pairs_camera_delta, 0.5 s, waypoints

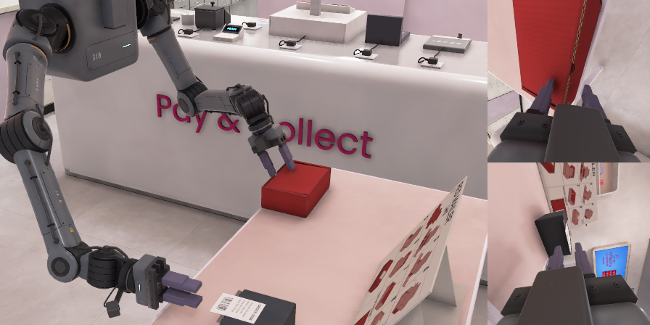R -97 256 1142, 92 17 -35, 0 -90 -44, 26. L 109 18 1694, 44 88 17, -78 28 55, 56. Base. Camera 795, 1 -90 -43

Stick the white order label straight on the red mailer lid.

R: position x=+1 y=+3 z=-2 rotation rx=-0.1 ry=+0.4 rz=+0.3 | L: position x=-1 y=+7 z=+4 rotation rx=+0.8 ry=-0.6 rz=+1.3 grip=-1 | base forward=+0 left=+0 turn_left=+0.0
